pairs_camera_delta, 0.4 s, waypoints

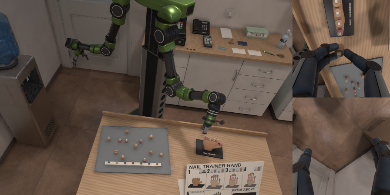R -610 -336 2135, -6 70 71, -72 46 -51, 126, tips 0 -75 146, 12 74 147, -12 74 147. L 364 205 1417, -6 68 73, -35 67 -65, 8, tips 0 12 144, 12 -14 146, -12 -13 146. Base. Camera 2182, 6 -70 -71

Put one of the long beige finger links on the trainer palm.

R: position x=+1 y=+0 z=+0 | L: position x=+76 y=+20 z=+2 rotation rx=+1.3 ry=-7.3 rz=-8.6 grip=-8 thumb thumb_x=+0 thumb_y=-15 thumb_z=-7 index index_x=+0 index_y=+13 index_z=-5 middle middle_x=+0 middle_y=+13 middle_z=-5 | base forward=+0 left=+0 turn_left=+0.0
